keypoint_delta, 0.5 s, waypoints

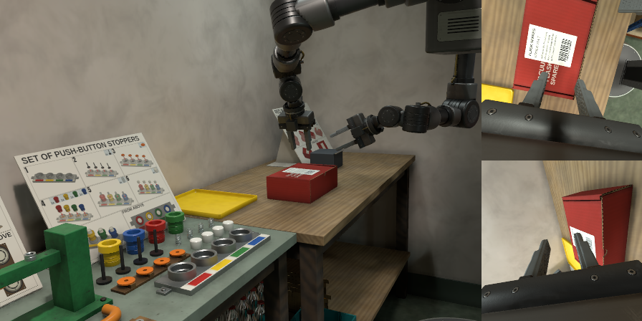R 327 243 1587, -77 43 48, 36 90 -22, 40. L 190 238 1499, 18 94 29, 85 1 -53, 45. Base. Camera 1160, -1 18 98, 100 5 0

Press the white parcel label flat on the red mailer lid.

R500500500501500501500500501 L499496498500500499500500500
